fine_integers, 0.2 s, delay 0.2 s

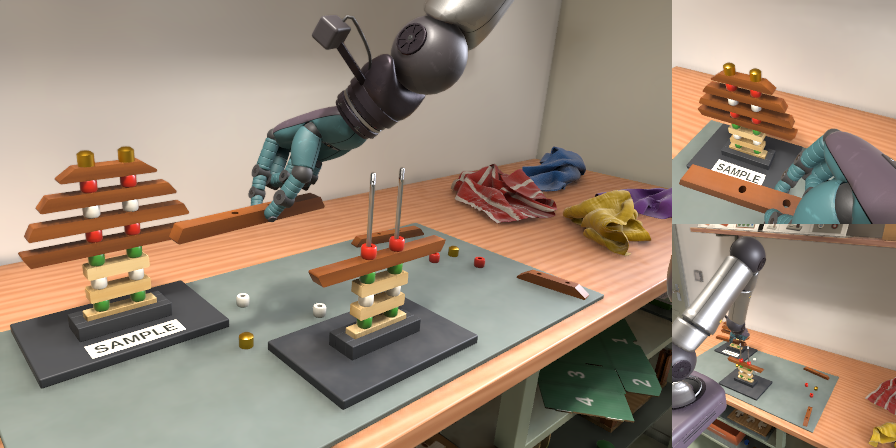R 536 205 200, 0 52 -86, 100 0 1, 6, tips 15 32 124, 16 60 125, 7 45 63, -10 42 56, -22 42 51. Base. Camera 29 537 394, 71 -62 -33, -64 -77 4
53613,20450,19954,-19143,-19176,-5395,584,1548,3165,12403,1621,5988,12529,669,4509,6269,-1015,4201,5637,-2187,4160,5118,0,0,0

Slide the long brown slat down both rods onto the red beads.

49440,11666,27145,-19187,-19183,-5272,0,1809,4833,11819,1859,4377,11923,668,4510,6258,-1013,4297,5597,-2161,4195,5071,1,16,0
